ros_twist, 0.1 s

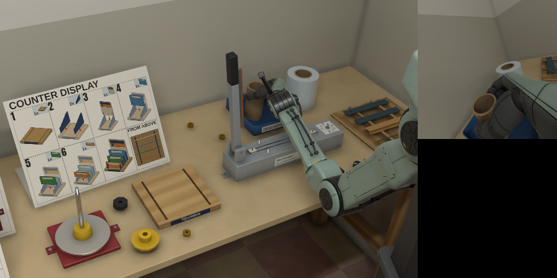R 843 205 101, 65 54 -53, 64 -77 1, 58, tips 20 15 149, 27 91 150, 5 93 150, -16 90 146. Camera -740 520 1101, 80 -8 -60, -7 -100 4

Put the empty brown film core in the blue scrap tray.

twist: {linear: {x: 0.004, y: 0.005, z: 0.133}, angular: {x: 0.00, y: 0.00, z: 0.00}}
gripper: {position: 0.071}
thumb: {thumb_x: -0.001, thumb_y: -0.031, thumb_z: 0.000}
index: {index_x: 0.000, index_y: 0.063, index_z: 0.000}
middle: {middle_x: 0.000, middle_y: 0.036, middle_z: 0.000}
ring: {ring_x: 0.000, ring_y: 0.067, ring_z: 0.000}
